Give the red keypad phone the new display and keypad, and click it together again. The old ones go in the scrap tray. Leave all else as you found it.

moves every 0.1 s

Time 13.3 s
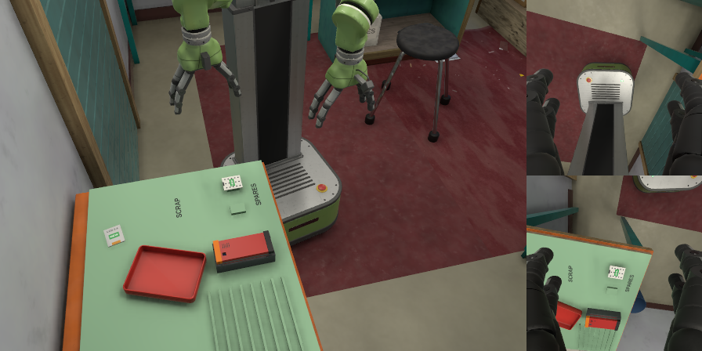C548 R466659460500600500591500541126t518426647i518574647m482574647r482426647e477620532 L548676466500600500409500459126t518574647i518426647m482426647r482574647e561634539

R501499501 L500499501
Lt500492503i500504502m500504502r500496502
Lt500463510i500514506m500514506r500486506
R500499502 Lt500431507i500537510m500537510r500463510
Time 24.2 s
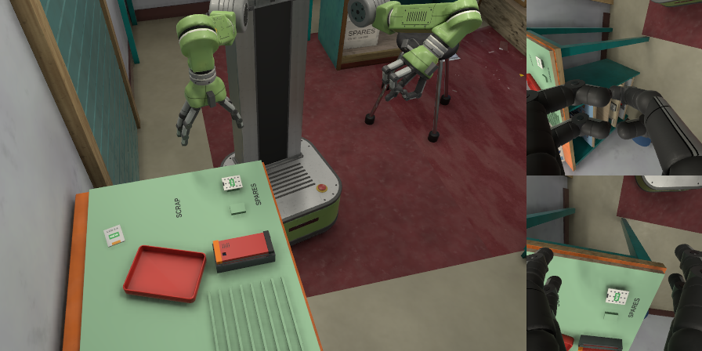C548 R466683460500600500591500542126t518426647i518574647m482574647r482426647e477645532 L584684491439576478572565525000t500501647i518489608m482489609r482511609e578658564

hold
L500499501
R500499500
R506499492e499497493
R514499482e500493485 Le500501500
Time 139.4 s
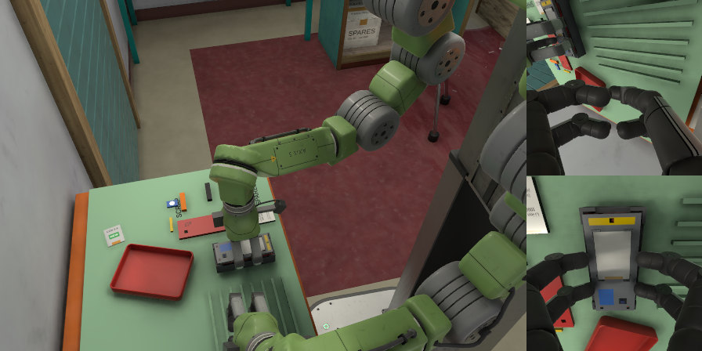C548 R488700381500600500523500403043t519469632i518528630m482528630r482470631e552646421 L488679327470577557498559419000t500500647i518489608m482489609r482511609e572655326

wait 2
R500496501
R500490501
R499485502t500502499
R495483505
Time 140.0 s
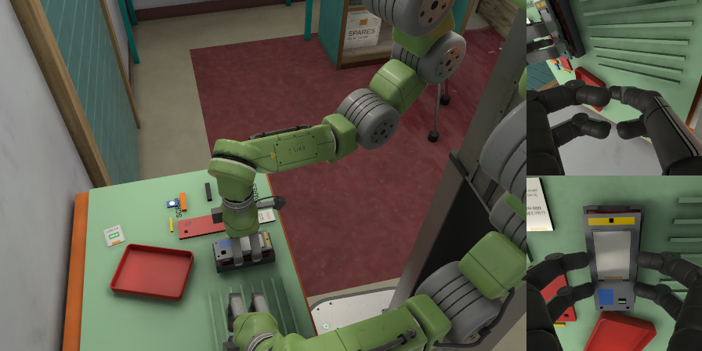C548 R487696381500600500523500403043t519469632i518528630m482528630r482470631e552645421 L488679327470577557498559419000t500500647i518489608m482489609r482511609e572655326

R481488515
R467495524
R460499529
R459500531
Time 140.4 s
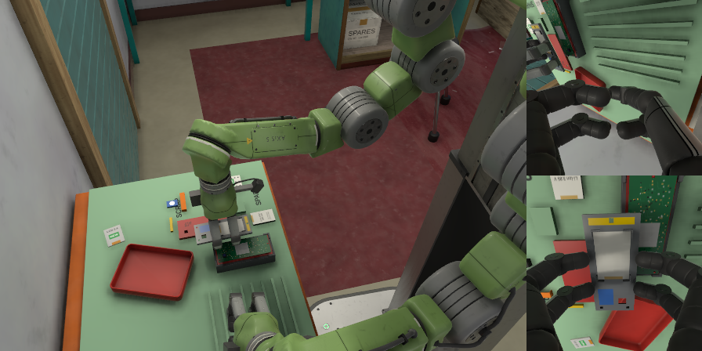C548 R475693390501600500523500403043t519469632i518528630m482528630r482470631e544643419 L488679327470577557498559419000t500500647i518489608m482489609r482511609e572655326

R459500531500501501500e472493499
R459499531e470492501
R460499531e468492502
R460499531
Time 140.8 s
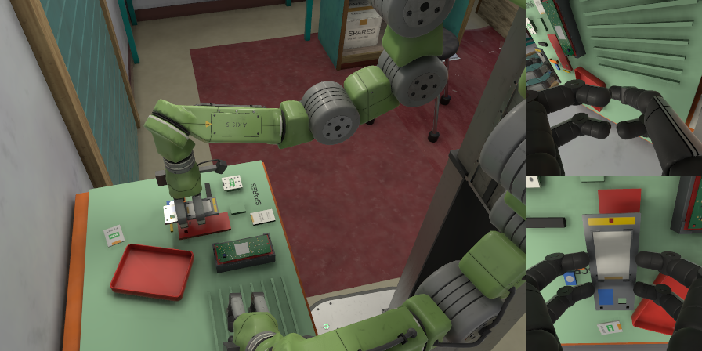C548 R456693404501600500522500402043t519469632i518528630m482528630r482470631e531639419 L488679328470577557498559419000t500500647i518489608m482489609r482511609e572655326

R459499531
R458499530
R459499530
R459500530
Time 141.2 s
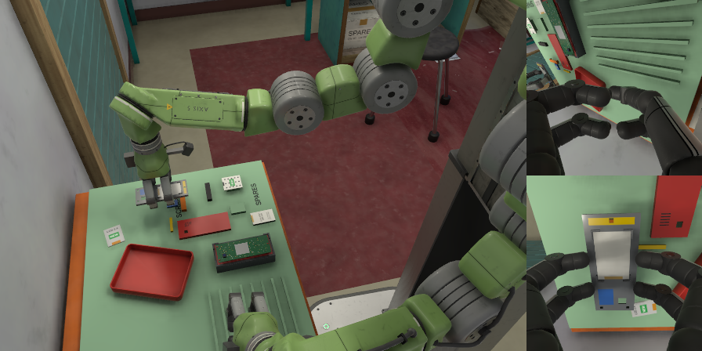C548 R440693416501600500522500402043t519469632i518528630m482528630r482470631e514635423 L488679328470577557498559419000t500500647i518489608m482489609r482511609e572655326

R461504529
R465509526
R477516517
R490521507
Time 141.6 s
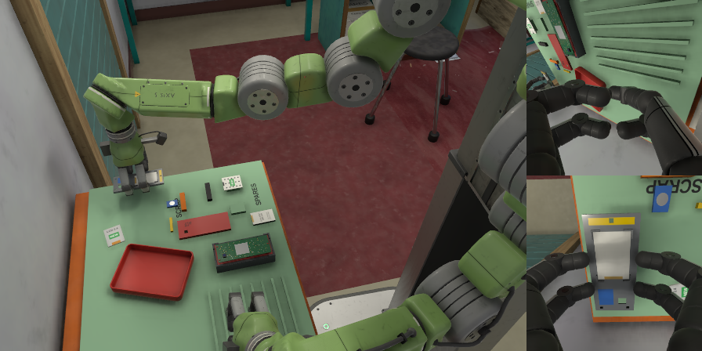C548 R423698428501600500522500402043t519469632i518528630m482528630r482470631e500629427 L488679328470577557498559419000t500500647i518489608m482489609r482511609e572655326

R498515501
hold
hold
hold
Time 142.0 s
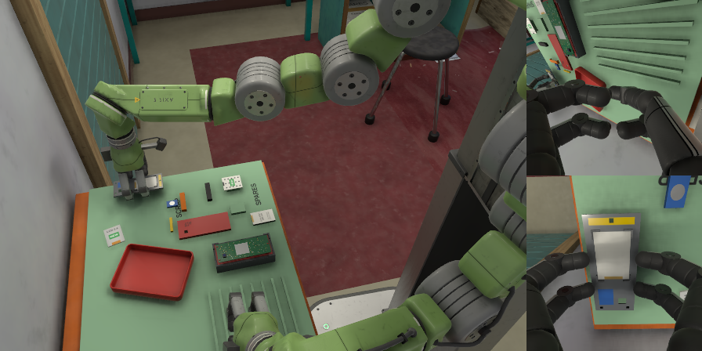C548 R422702429500600500522500402043t519469632i518528630m482528630r482470631e499630427 L488679328470577557498559419000t500500647i518489608m482489609r482511609e572655326

hold
R500499500500501500500
R501503500
R501509500501501501500
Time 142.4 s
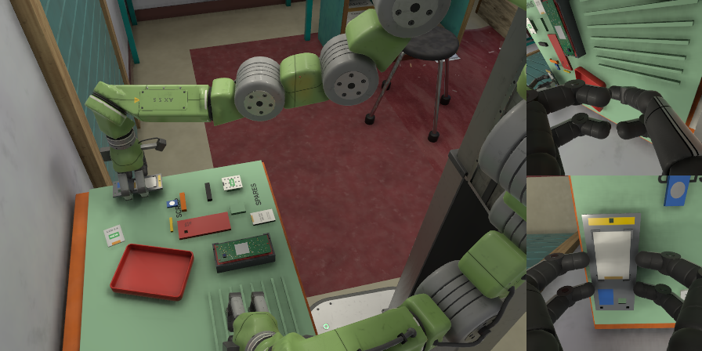C548 R422702429500600500521500402043t519469632i518528630m482528630r482470631e499630427 L488679328470577557498559419000t500500647i518489608m482489609r482511609e572655326

R502512499
R501509499
R501505500t500501500i500498499m500498499r500503499
Rt500499500i500499500m500499500r500501500
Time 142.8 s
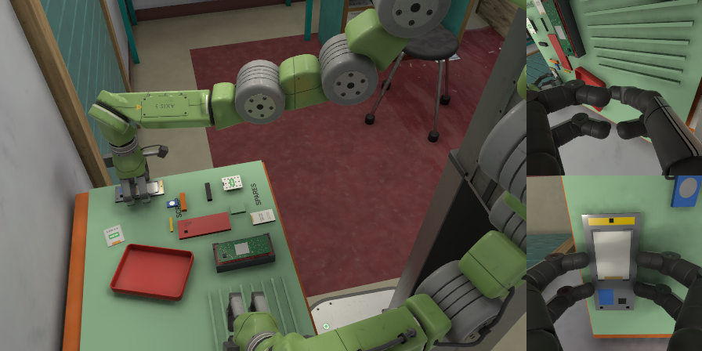C548 R422706429499600501520501402043t519469632i518528630m482528630r482470631e499632427 L488679328470577557498559419000t500500647i518489608m482489609r482511609e572655326

R502500500t500499501i500501500m500501500r500499500
Rt500499502i500502500m500502500r500498500
hold
hold
Rr500499500
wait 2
R501494500t500500499i500499500m500499500r500501500
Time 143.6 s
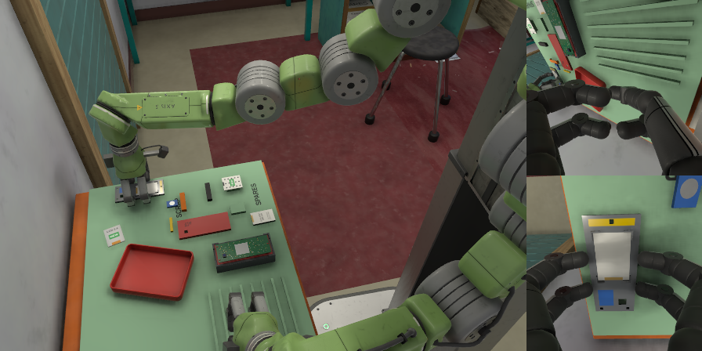C548 R422707429500600501520501402046t519468633i518530631m482530630r482468631e499632427 L488679328470577557498559419000t500500647i518489608m482489609r482511609e572655326

R502486499
R504473498t500501498i500502500m500502500r500499500
R510466494t500501498r500499500
R524474483t500500498
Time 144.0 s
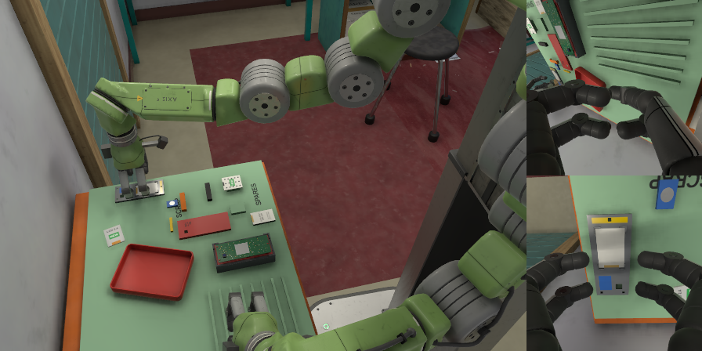C548 R424697427499600501520501402046t519469631i518531631m482531630r482468631e502631426 L488679328470577557498559419000t500500647i518489608m482489609r482511609e572655326

R538488472t500499499
R545496468e538512488 Le499501499
R546499467
R546500467
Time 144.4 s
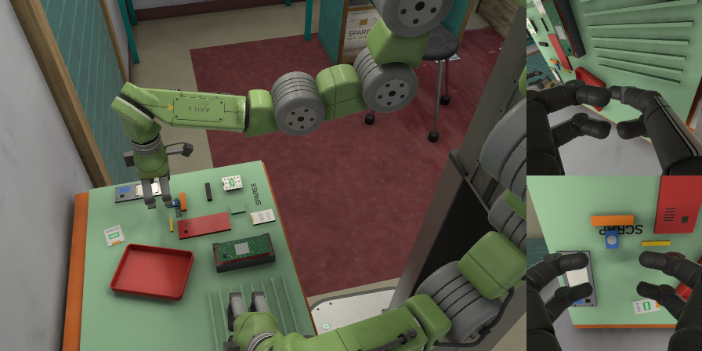C548 R442693414498600501520501402048t519468630i518532630m482532630r482468631e519637421 L488679328470577557498559419000t500500647i518489608m482489609r482511609e572655326

R546501467
R545501467
R545501468
R546500468
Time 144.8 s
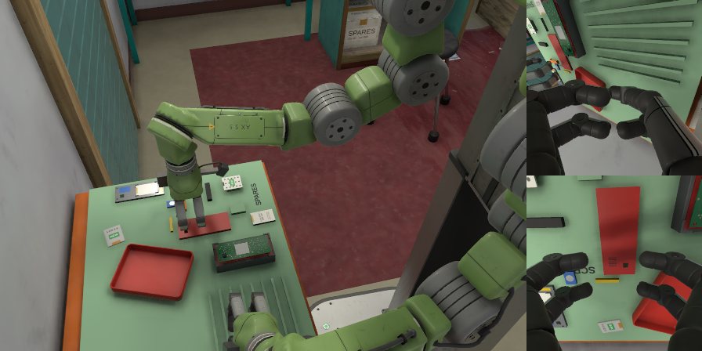C548 R459694402499600501520502402048t519468630i518532630m482532630r482468631e536641419 L488679328470577557498559419000t500500647i518489608m482489609r482511609e572655326

R546500467499500498500
R546501467
R544501469
R536502474
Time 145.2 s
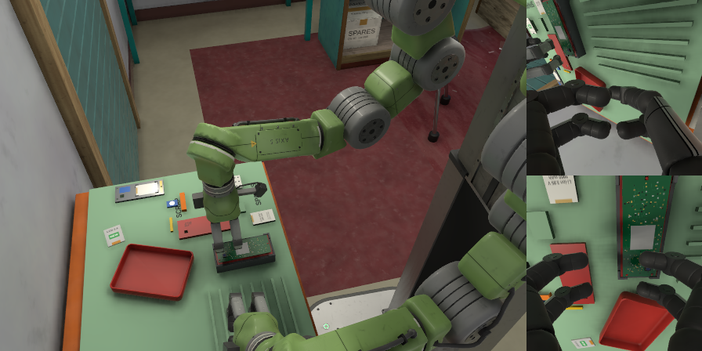C548 R480694386499600501520501402048t519468630i518532630m482532630r482468631e548644420 L488679327470577557498559419000t500500647i518489608m482489609r482511609e572655326

R527503481
R515503490
hold
hold
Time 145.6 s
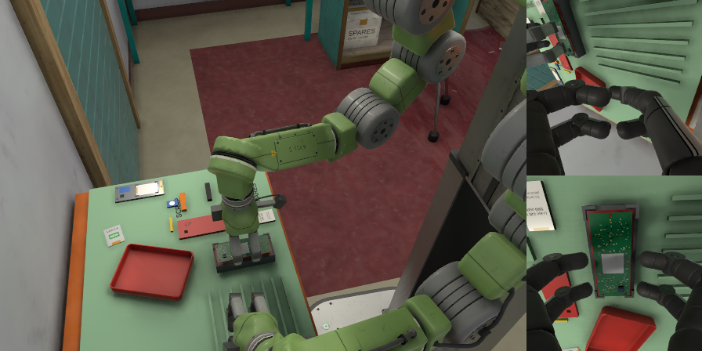C548 R487695380500600501520501402048t519468630i518532630m482532630r482468631e552645420 L488679327470577557498559419000t500500647i518489608m482489609r482511609e572655326

hold
R502507501499499500500
R502514502499498501500
R502514502
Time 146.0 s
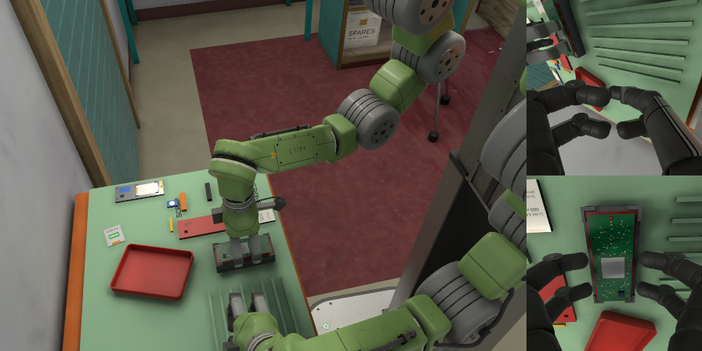C548 R487698381500600500522500402048t519468630i518532630m482532630r482468631e553646421 L488679327470577557498559419000t500500647i518489608m482489609r482511609e572655326

R501509501
hold
R501501500
hold
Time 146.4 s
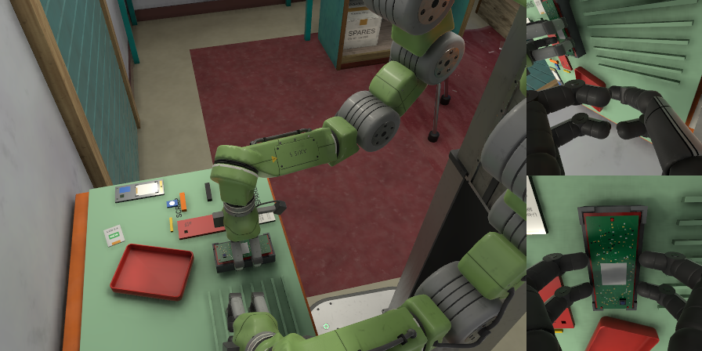C548 R487701381500600500522500402048t519468630i518532630m482532630r482468631e553647421 L488679327470577557498559419000t500500647i518489608m482489609r482511609e572655326

Rt500504500i500495500m500495500r500505499
hold
Rt500504500i500495500m500495500r500505500
Rt500505500i500495500m500495500r500505500
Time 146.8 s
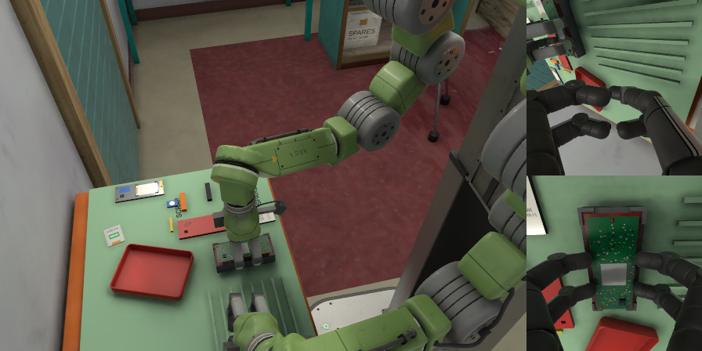C548 R488701381500600500522500402039t519472631i518527630m482527630r482473630e553647421 L488679327470577557498559419000t500500647i518489608m482489609r482511609e572655326

Rt500501500i500499500m500499500r500501500
Rt500503499i500496499m500496499r500504499
Ri500494498m500495498r500505498
hold
Ri500495498
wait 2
R501495501
R501490501
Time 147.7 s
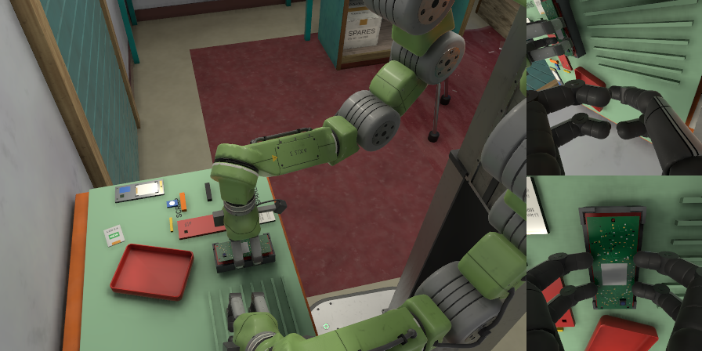C548 R488699381500600500522500402038t519473631i518526631m482527631r482473631e553647421 L488679327470577557498559419000t500500647i518489608m482489609r482511609e572655326

R501485498
R502482493
R506487477e493492492 Le500501500
R511496460e489496486
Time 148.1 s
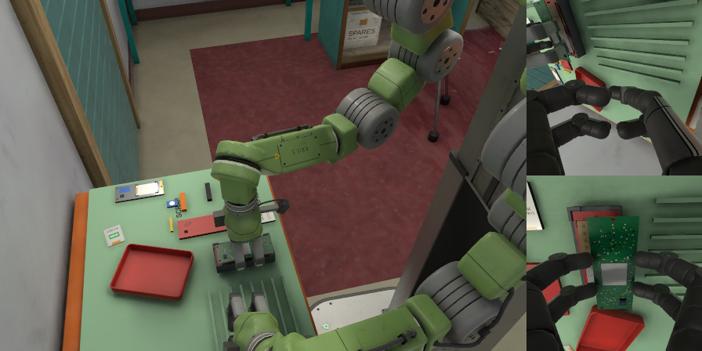C548 R489694374499600500522500402038t519473631i518526631m482527631r482473631e551644419 L488679328470577557498559419000t500500647i518489608m482489609r482511609e572655326

R512502453e488500482
R512507455
R508514469
R505520486
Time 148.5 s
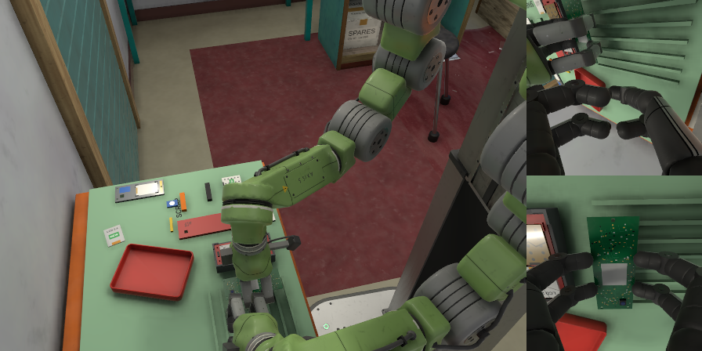C548 R493699357500600501522501402038t519473631i518526631m482527631r482473631e547645412 L488679327470577557498559419000t500500647i518489608m482489609r482511609e572656326

R503514496499501500500
hold
R500499501499500500500
hold
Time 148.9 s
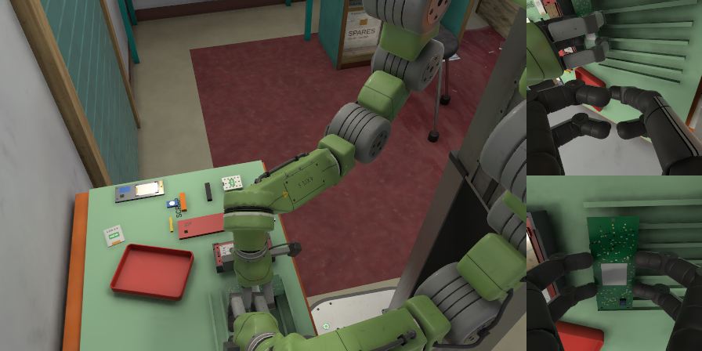C548 R493701357500600500521500402038t519473631i518526631m482527631r482473631e547647412 L488679328470577557498559419000t500500647i518489608m482489609r482511609e572656326

R500501501
R501507501
R501512501500499500500
R500511501
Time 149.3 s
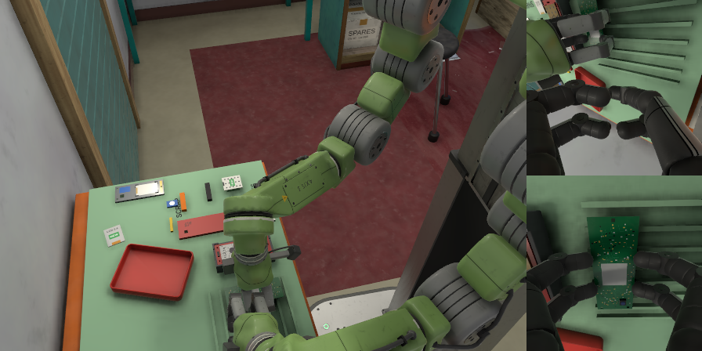C548 R493704357500600500522500403038t519473631i518526631m482527631r482473631e547648412 L488679327470577557498559419000t500500647i518489608m482489609r482511609e572656326

R500508501i500496499m500496499r500503499 L501499501
R501504501t500501500i500499500m500499500r500501500
Rt500499500i500501500m500501500r500499500
Rt500498500i500502500m500502500r500498500
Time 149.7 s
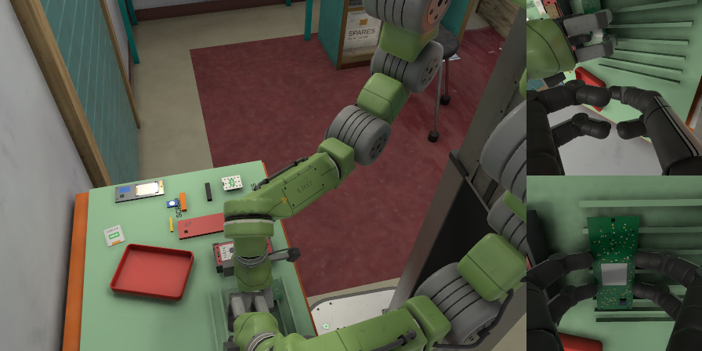C548 R493706357500600500522500403038t519472631i518527631m482527631r482473631e547649412 L488679327470577557498559419000t500500647i518489608m482489609r482511609e572656326

Rt500497500i500503500m500503500r500497500
Rt500497500i500504500m500504500r500496500
Rt500496500i500505500m500505500r500495500
Ri500505500
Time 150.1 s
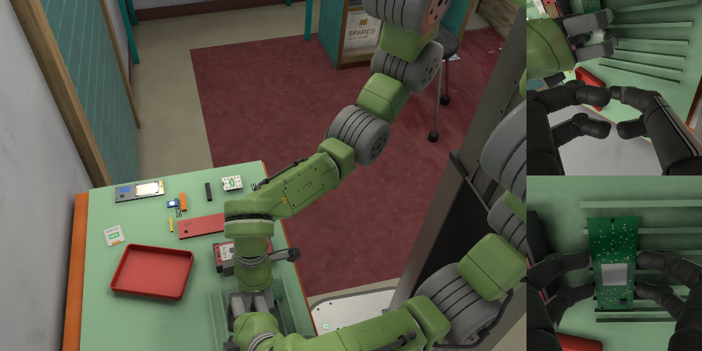C548 R493706357500600500522500403046t519468631i518530630m482531630r482470630e547649412 L488679327470577557498559419000t500500647i518489608m482489609r482511609e572656326

Rt500497501m500504501r500496501
Rt500498501i500503501
Rt500499500
Rt500501500i500501501
Rr500501500
R501500500t500504500i500497501m500498501r500504500
